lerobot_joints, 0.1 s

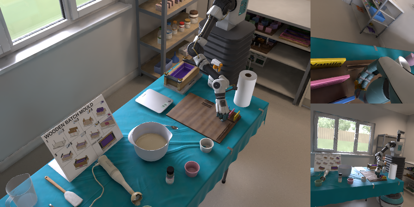R joints -8 45 81 21 -44 42, 386 -577 34, 0 0 -100, 81 -58 0, 8, tips 15 33 125, 24 57 126, 6 56 125, -10 42 59, -22 41 53. Torso joints 407. Base. Camera 1059 -1887 1434, -52 53 -67, 72 70 0
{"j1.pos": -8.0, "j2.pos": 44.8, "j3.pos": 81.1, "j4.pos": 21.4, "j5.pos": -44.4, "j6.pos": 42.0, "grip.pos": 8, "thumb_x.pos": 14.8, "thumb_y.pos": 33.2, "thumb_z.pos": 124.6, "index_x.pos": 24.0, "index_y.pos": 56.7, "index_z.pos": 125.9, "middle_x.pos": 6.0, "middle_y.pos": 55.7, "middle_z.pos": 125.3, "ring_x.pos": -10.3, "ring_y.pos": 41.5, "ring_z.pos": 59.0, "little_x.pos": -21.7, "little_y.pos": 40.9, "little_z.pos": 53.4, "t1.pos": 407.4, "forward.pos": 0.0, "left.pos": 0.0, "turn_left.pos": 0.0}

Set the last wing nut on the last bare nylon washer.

{"j1.pos": -9.9, "j2.pos": 48.7, "j3.pos": 88.1, "j4.pos": 22.8, "j5.pos": -49.2, "j6.pos": 44.9, "grip.pos": 0, "thumb_x.pos": 15.8, "thumb_y.pos": 41.1, "thumb_z.pos": 122.6, "index_x.pos": 23.0, "index_y.pos": 52.3, "index_z.pos": 124.6, "middle_x.pos": 6.0, "middle_y.pos": 52.7, "middle_z.pos": 123.3, "ring_x.pos": -10.1, "ring_y.pos": 42.4, "ring_z.pos": 57.5, "little_x.pos": -21.3, "little_y.pos": 40.5, "little_z.pos": 52.3, "t1.pos": 407.4, "forward.pos": -0.3, "left.pos": 0.0, "turn_left.pos": 0.0}
